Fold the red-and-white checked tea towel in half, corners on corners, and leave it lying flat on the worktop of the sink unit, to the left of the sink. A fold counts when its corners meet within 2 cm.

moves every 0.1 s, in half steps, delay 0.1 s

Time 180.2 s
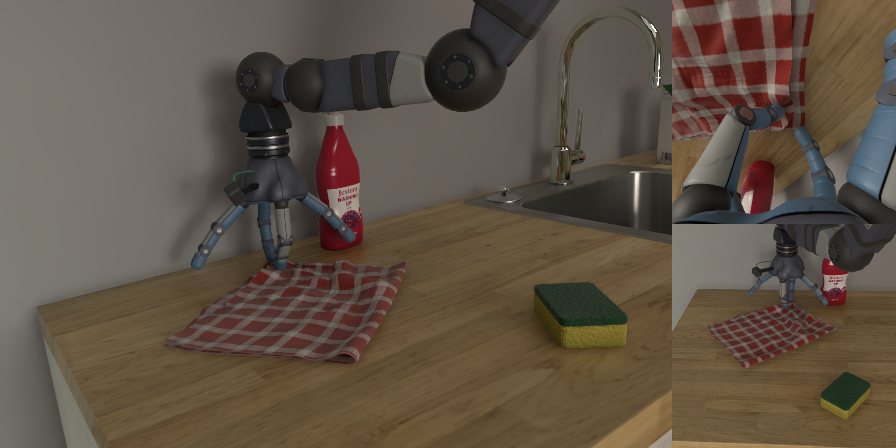C515 R477567444498600501461499592027t500488647i613500630m500531647r386500629e540505417

R502504500500500502500
hold
hold
hold
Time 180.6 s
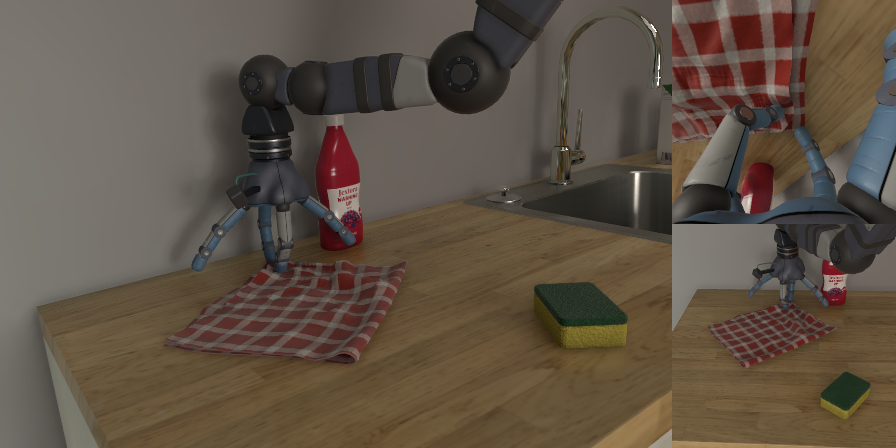C515 R477567444497600501461498592027t500488647i613500630m500531647r386500629e540506417

Rm500499500
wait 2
Rm500499500
hold
Rm500499500
Rm500499500
Rm500499500
Rm500499500
Rm500499500
Rm500499500
Rm500499500
R500502500i502500499m500492501
hold
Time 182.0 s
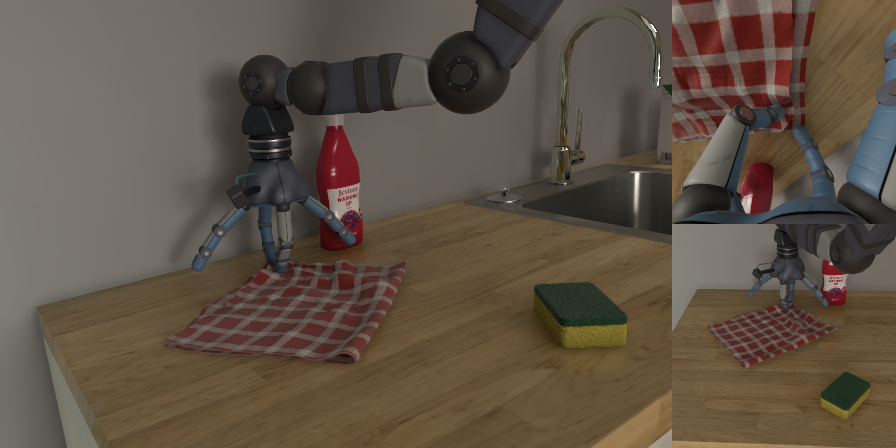C515 R477568444497600501461498592023t500488647i613500630m500528647r386500629e540506417

R500504502m500492501
Rm500490499
Rm500493499
hold
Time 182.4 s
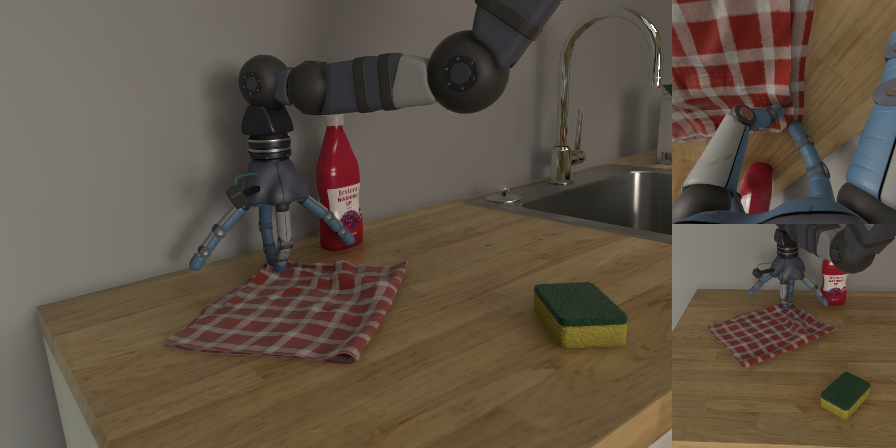C515 R477568444497600501461498592012t500488646i615500629m500517647r386500629e540505417

hold
hold
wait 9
Rm500508499
hold
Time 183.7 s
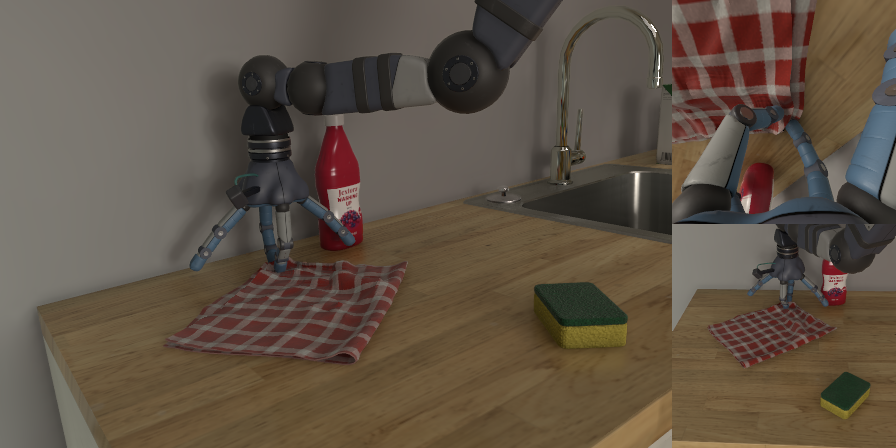C515 R477568444497600501461498592012t500489646i615500629m500517646r386500629e540505417

Rm500508500
Rm500511501
Rm500508501
hold
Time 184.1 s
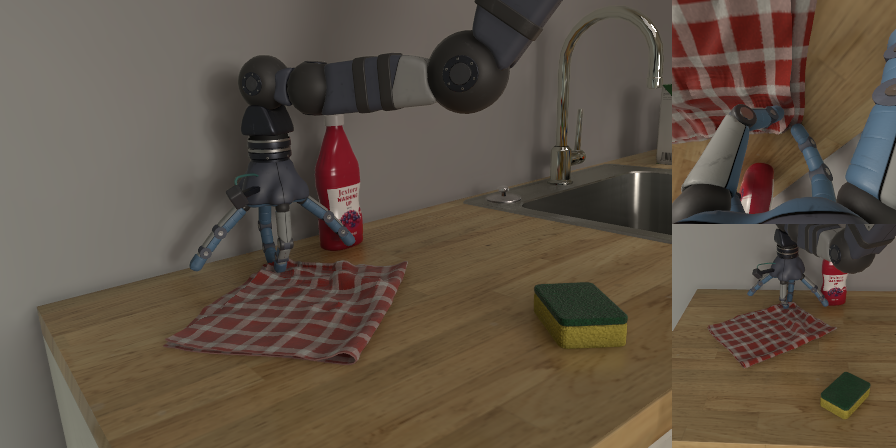C515 R477568444497600501461498592022t500489646i615500629m500527646r386500629e540505417

hold
hold
hold
R502504500504500506500
R504502500507500512500
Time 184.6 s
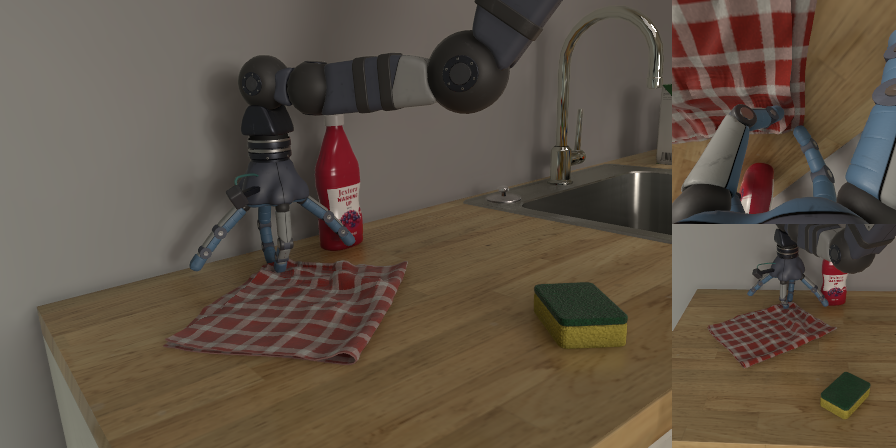C515 R477568444494600503461495592024t500489646i615500629m500529647r386500629e541506417

R504502500505500510500
R502502500
hold
hold
hold
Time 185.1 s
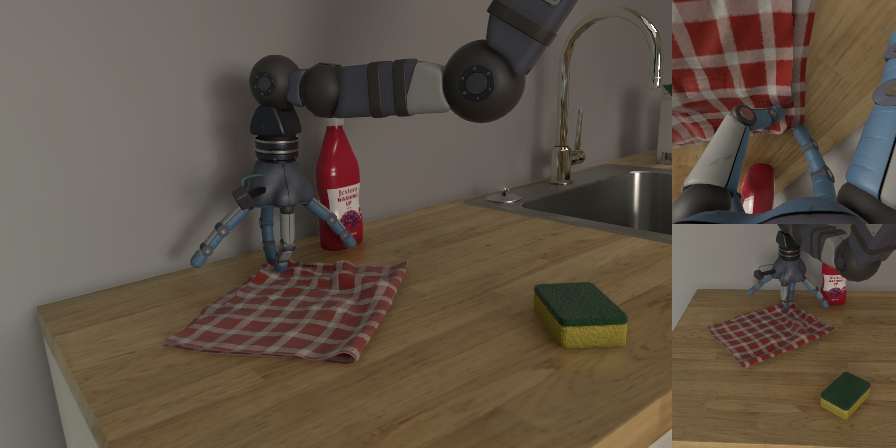C515 R477568444491600504462493592023t500489646i615500629m500529647r386500629e544508416

R500500500m500497500
Rm500493500
Rm500493500
hold
hold
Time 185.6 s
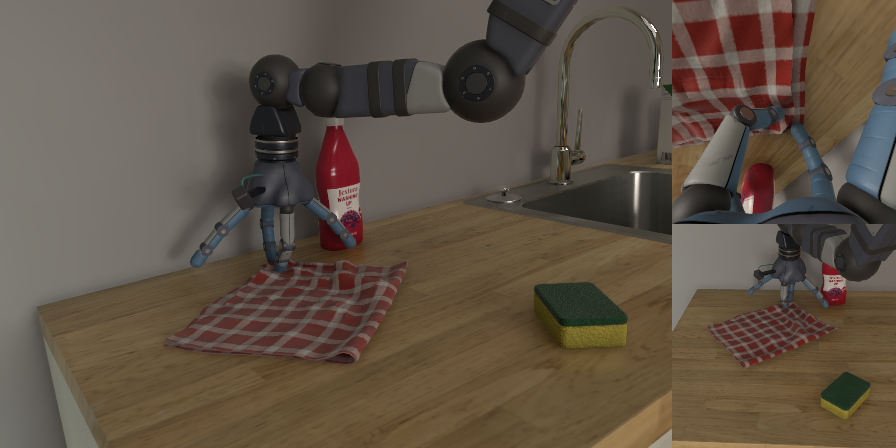C515 R477567444491600504462493592017t500489646i615500629m500522647r386500629e544508416

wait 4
Rm500492500
hold
hold
hold
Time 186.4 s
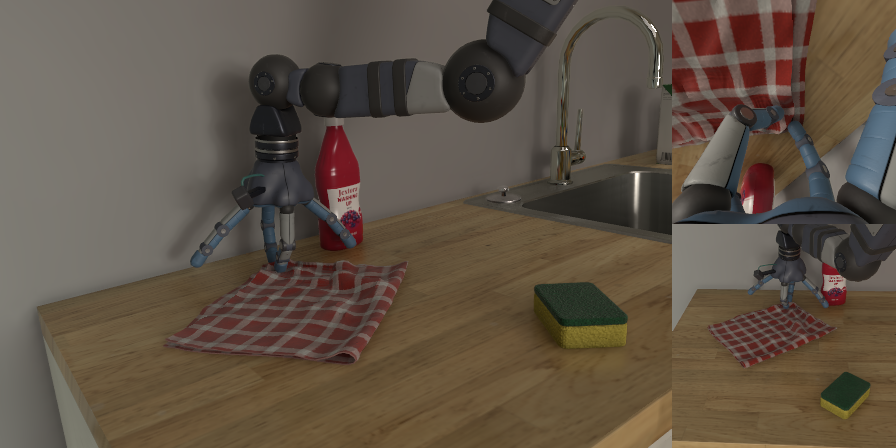C515 R477567444491600504462493592010t500489646i615500629m500515647r386500629e544508416

hold
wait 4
Rt500501501m500492499
hold
hold
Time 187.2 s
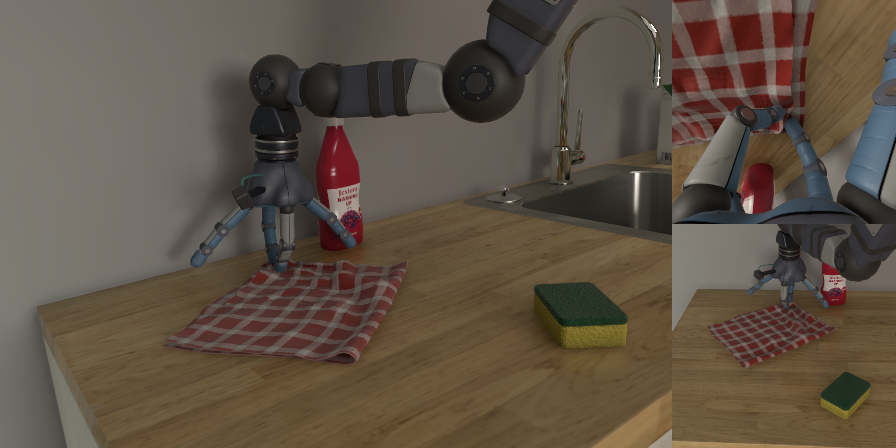C515 R477567444492600504462493592003t500490647i615500629m500509646r386500629e544508416

hold
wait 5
R502496498
R502490498
R502486496498500500500
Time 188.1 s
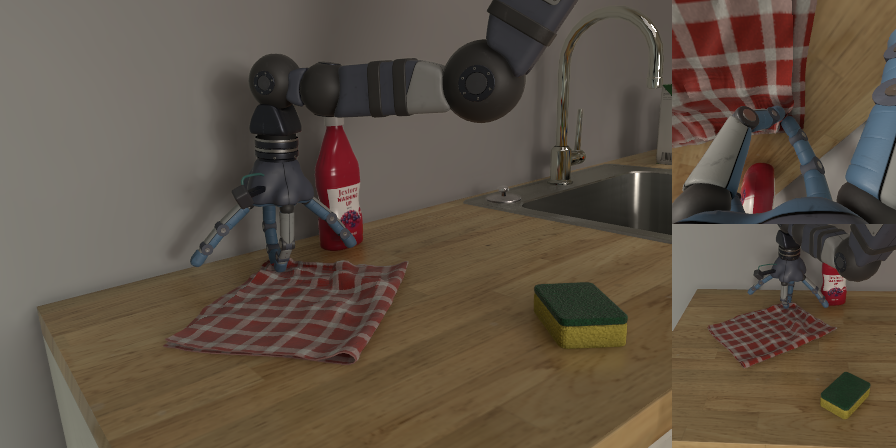C515 R478567444492600504462493592001t500490647i615500629m500507646r386500629e545508415

R502486496498500498500
R504488494
R504488494500500498500
R505488490500500496500
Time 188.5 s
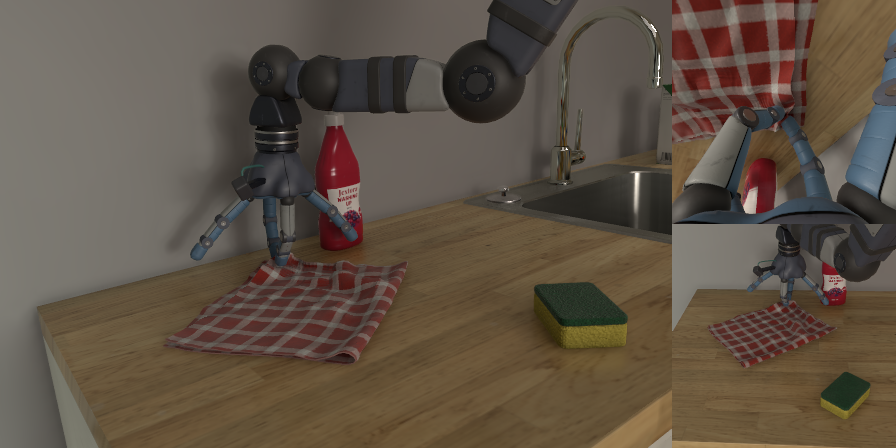C515 R478564443492600503462494592001t500490647i615500629m500507646r386500629e544508415

R505488490
R505490492498500498500
R505492492498500496500
hold
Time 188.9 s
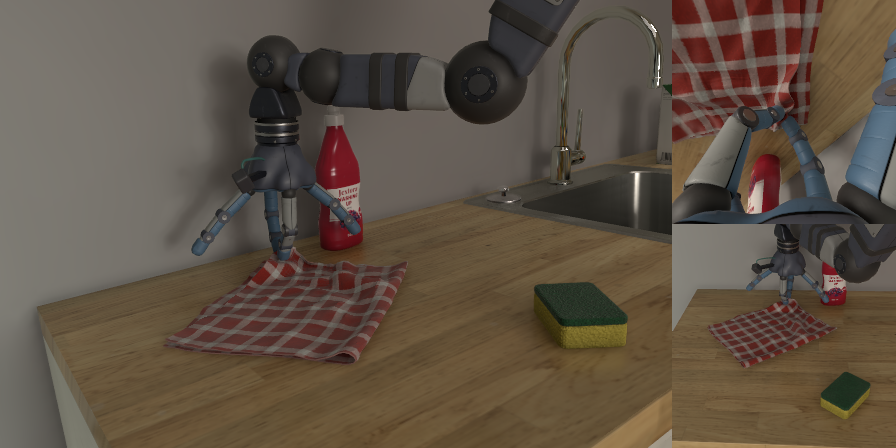C515 R480561441495600502461496592001t500490647i615500629m500507646r386500629e544508414

hold
hold
hold
R505486492500498504500
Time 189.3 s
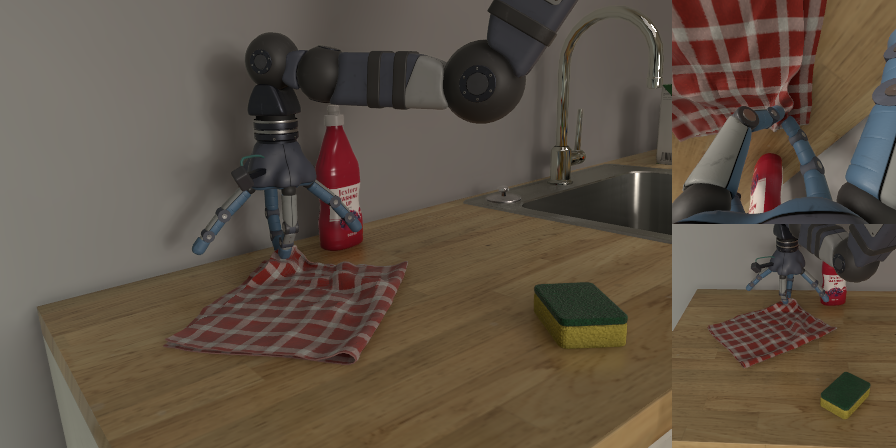C515 R480561440496600502461496592001t500490647i615500629m500507646r386500629e544508415

R511474481500494506500
R518472473503492508500
R518472469503490508500
R522478464502490506500
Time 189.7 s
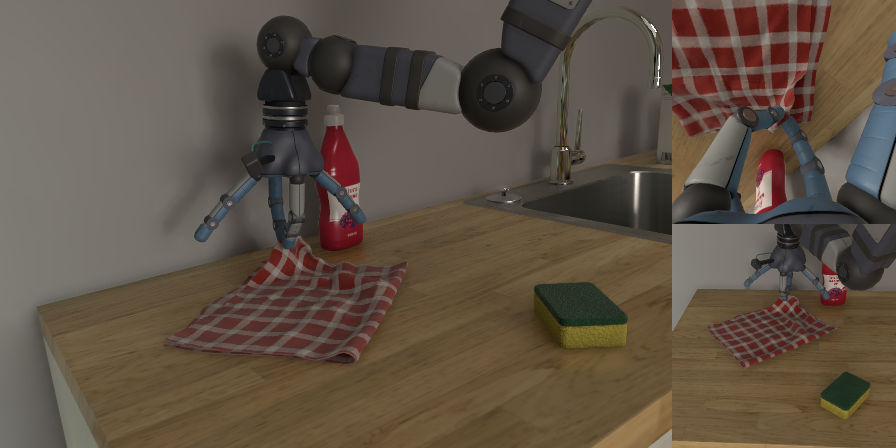C515 R483555435490599503457493590001t500490647i615500629m500507646r386500629e550512411

R520484465502492504500
R523494460500494502500
R521502461500496500500
R521510461498496498500
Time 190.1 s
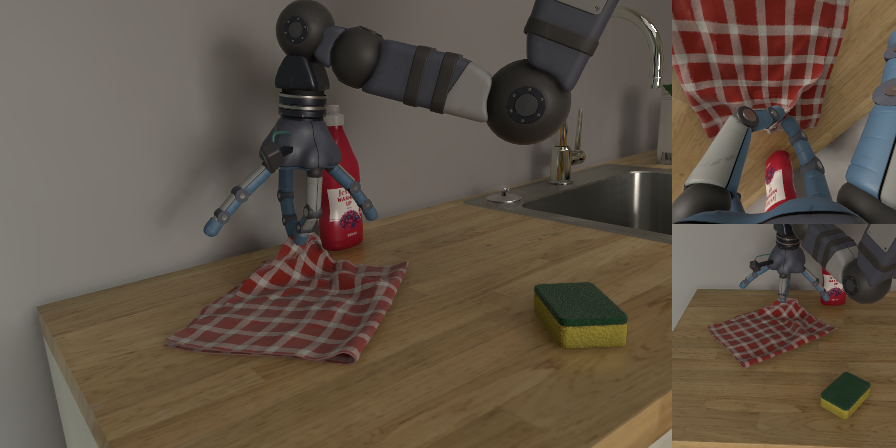C515 R488553427487599504452491587001t500490647i615500629m500507646r386500629e555515407

R522516462498498496500
R520522465497498492500
R518526469495498490500
R514532471495500490500
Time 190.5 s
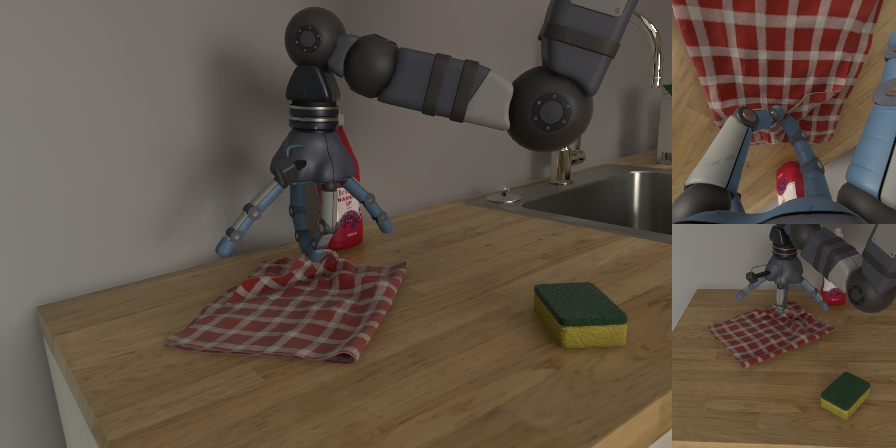C515 R492559418493600501451496587001t500490647i615500629m500507646r386500629e559516404

R514536475497500490500
R509532479499500490500
R507528486499500492500
R504516494498500496500
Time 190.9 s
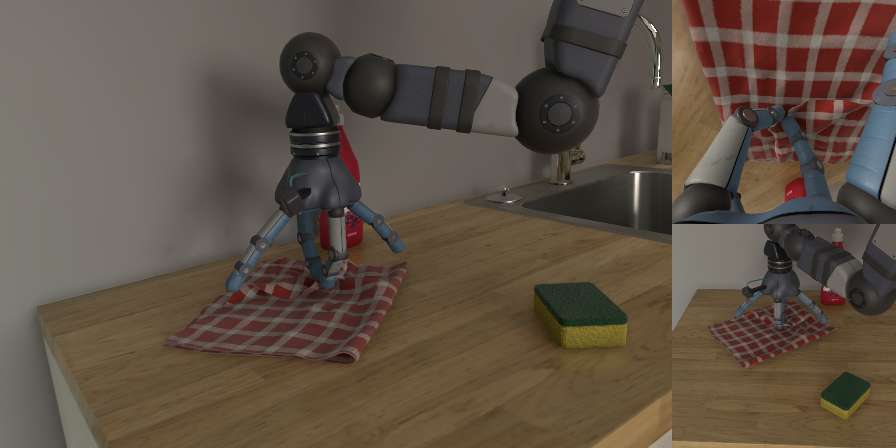C515 R494565414499600500451499587001t500490647i615500629m500507646r386500629e559517403

R502506498
hold
hold
Rt500498499m500505500
hold
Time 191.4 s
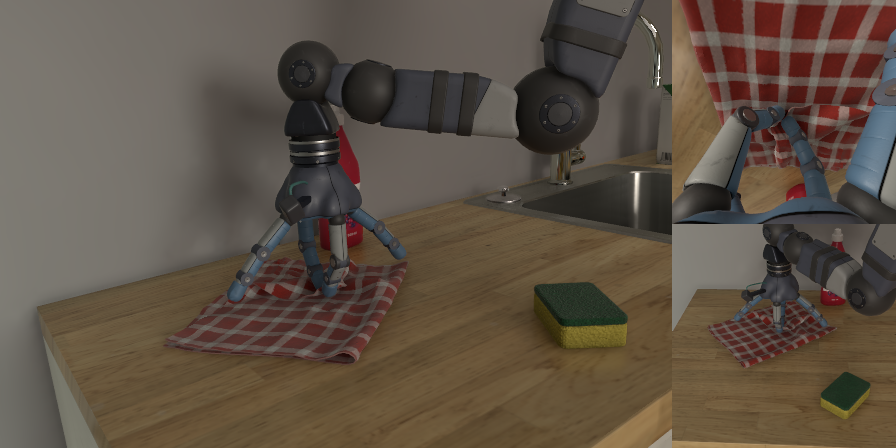C515 R495566414500600500450500587001t500490647i615500629m500507646r386500629e559517403

hold
Rm500502501
hold
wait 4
R498492502
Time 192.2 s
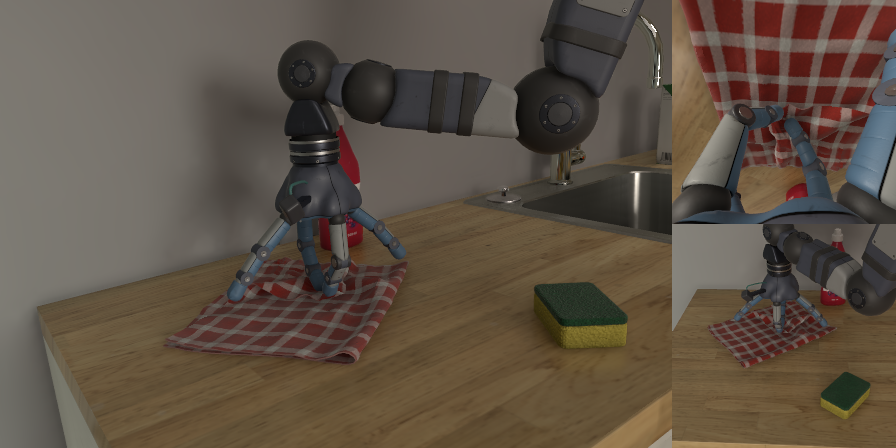C515 R495565414500600500450500587008t500488646i615500629m500512647r386500629e559517403

R496484506502500500500
R493484513
R493490516
R491494519500500502500
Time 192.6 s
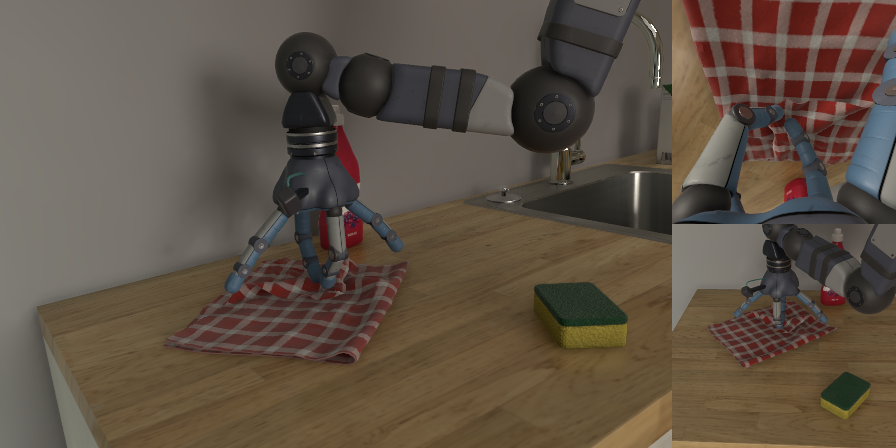C515 R494563416500600500450499587008t500488646i615500629m500512647r386500629e557516404

R489494519
R489494519
R491496517
R497498510
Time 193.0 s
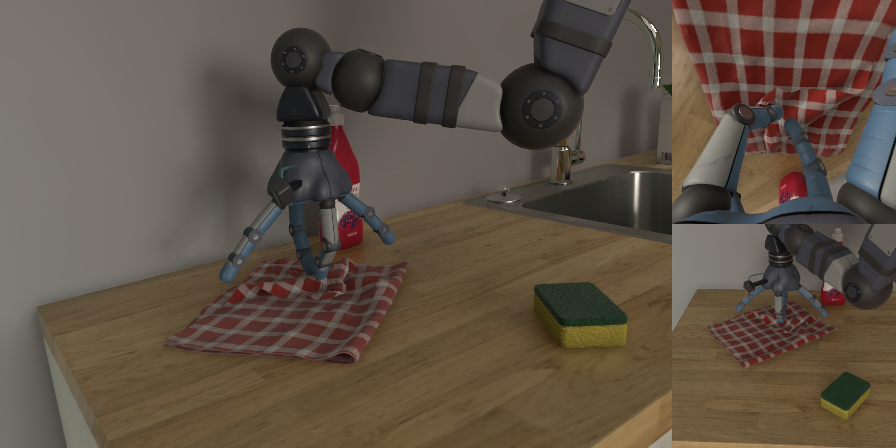C515 R491561420499600500450499587008t500488646i615500629m500512647r386500629e555515405

R498500504
hold
hold
R508506493499508492500
